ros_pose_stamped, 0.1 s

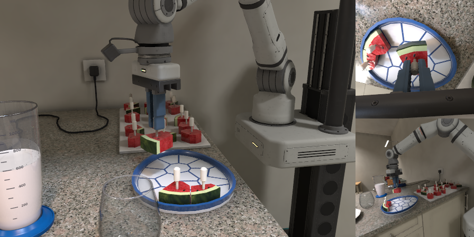R 521 412 138, 0 0 -100, 41 -91 0, 11. Camera 581 1024 323, -16 -95 -28, -99 17 -1
pose: {position: {x: 0.5215, y: 0.4124, z: 0.1377}, orientation: {x: 0.978, y: 0.207, z: -0.001, w: 0.001}}
gripper: {position: 0.0110}

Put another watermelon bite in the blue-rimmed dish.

pose: {position: {x: 0.5272, y: 0.4554, z: 0.1181}, orientation: {x: 0.978, y: 0.207, z: -0.001, w: -0.001}}
gripper: {position: 0.0088}
